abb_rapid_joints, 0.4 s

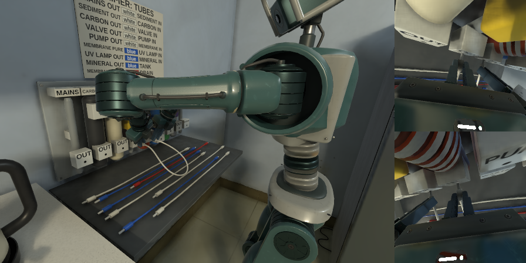R joints 88 11 -105 76 -109 56 -103, 589 17 120, 42 17 -89, -2 -98 -20, 12. L joints 87 36 -105 86 -97 38 -119, 593 100 120, 41 -41 -81, 1 -89 45, 13. Torso joints 483. Base. Camera -8 631 427, 49 -82 -30, -85 -52 4
T_ROB_R: MoveAbsJ [88.4,11.3,-105.3,75.7,-109.4,55.7,-102.6], vmax, fine, tool0;
T_ROB_R: g_MoveTo 12.4;
T_ROB_L: MoveAbsJ [86.7,35.9,-105.1,86.3,-97.3,37.6,-119.5], vmax, fine, tool0;
T_ROB_L: g_MoveTo 12.7;
Set_torso [482.7];
Set_base [0.0,0.0,0.0];

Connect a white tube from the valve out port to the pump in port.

T_ROB_R: MoveAbsJ [88.4,11.1,-105.2,74.8,-109.3,55.6,-103.2], vmax, fine, tool0;
T_ROB_R: g_MoveTo 0.3;
T_ROB_L: MoveAbsJ [86.6,35.4,-104.8,85.0,-96.6,37.6,-120.4], vmax, fine, tool0;
T_ROB_L: g_MoveTo 0.1;
